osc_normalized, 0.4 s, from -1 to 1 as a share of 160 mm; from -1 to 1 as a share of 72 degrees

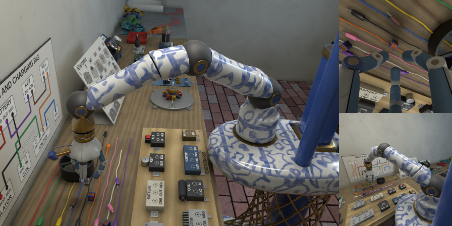R 619 224 93, 0 0 -100, 0 -100 0, 27, tips 0 -21 146, 19 11 147, -19 11 147. Base. Camera 411 905 743, -3 -86 -52, -100 0 5

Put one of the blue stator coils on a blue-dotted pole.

[-0.006, 0.086, -0.295, -0.001, 0.000, -0.065, 0.53, 0.000, -0.012, 0.003, 0.009, 0.003, 0.000, -0.010, 0.007, 0.000, 0.000, 0.000, 0.000]
